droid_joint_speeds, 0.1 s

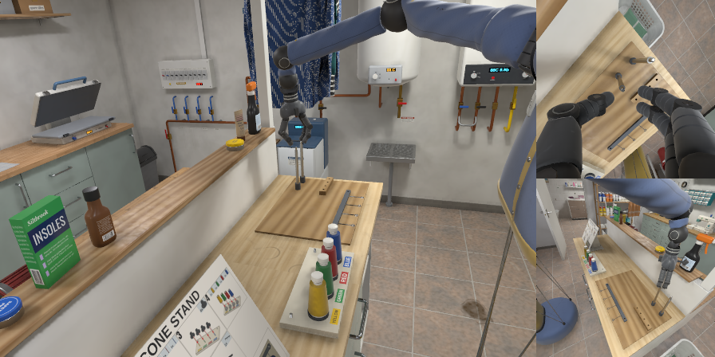R joints 109 51 -132 67 -74 15 -117, 833 -706 1111, -6 -12 -99, -75 -65 12, 38, tips 0 -31 177, 15 29 178, -15 30 178. Torso joints 890. Base. Camera 376 784 1600, 35 -85 -39, -94 -35 -7

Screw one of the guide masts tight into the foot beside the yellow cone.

[-0.03, -0.02, 0.00, -0.04, 0.01, 0.01, -0.01, 0.79, 0.000, 0.053, -0.001, 0.000, -0.050, -0.001, 0.000, -0.050, -0.001, 0.000, 0.000, 0.000, 0.00]
